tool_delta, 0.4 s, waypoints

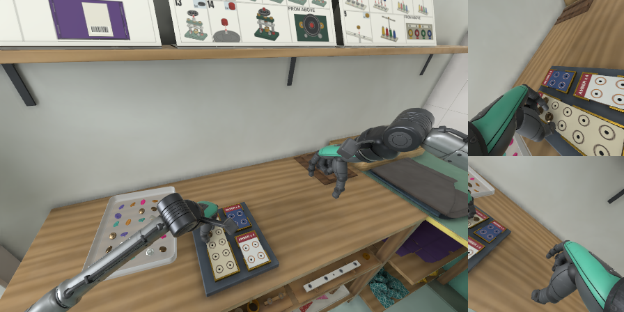R 241 321 372, 1 100 0, -36 0 93, 49, tips 15 3 125, 15 91 125, 6 43 74, -10 40 66, -22 39 60. L -65 479 330, 0 100 0, -25 0 -97, 15, tips 15 -25 124, 15 -68 125, 6 -43 73, -10 -40 65, -21 -39 59. Base. Head -6 26. Camera 521, 1 54 84, 100 -1 0

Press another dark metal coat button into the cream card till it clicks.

R500500500500500500501t500500500i500500500m500500499r500500499l500500500 L498517487489500501502t500501500i500498500m500500501r500500501l500500501 B500500500
